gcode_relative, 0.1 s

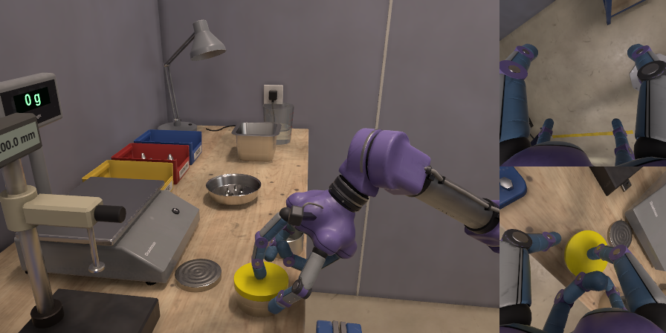R 733 -324 50, 58 -5 -81, -9 -100 0, 115, tips 0 -65 179, 23 1 179, 0 70 179, 26 0 113. L 460 412 299, 31 11 -94, 17 -98 -6, 195, tips 0 110 179, 110 0 179, 0 -110 179, -110 0 179. Camera 830 229 474, -9 -93 -37, -99 10 -1

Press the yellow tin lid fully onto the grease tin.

T1 G91 G1 X0.0 Y0.0 Z0.0 A0.0 B0.0 C0.0 S114.9
T1 M100 (index) -1.2 -0.5 -0.1
